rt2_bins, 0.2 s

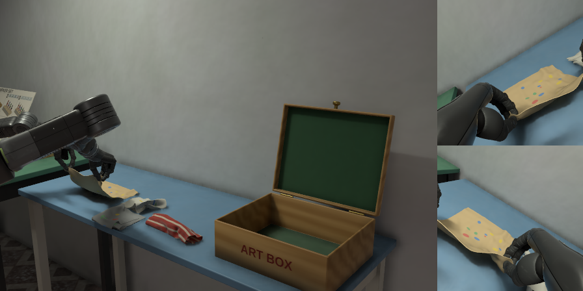R 552 -52 109, 6 21 -98, 99 7 8, 0, tips 17 45 122, 23 56 125, 6 52 123, -10 43 56, -22 42 51. L 553 152 109, 5 -21 -98, -100 7 -7, 0, tips 16 -44 122, 24 -55 124, 6 -53 123, -10 -43 56, -22 -42 50. Base. Camera -372 -1360 615, 75 62 -25, 64 -77 -1

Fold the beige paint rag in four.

0 127 128 128 128 128 128 255 128 128 128 128 128 128 128 128 128 128 128 128 128 128 128 128 128 128 128 128 128 255 128 128 128 128 128 128 128 128 128 128 128 128 128 128 128 128 128 128
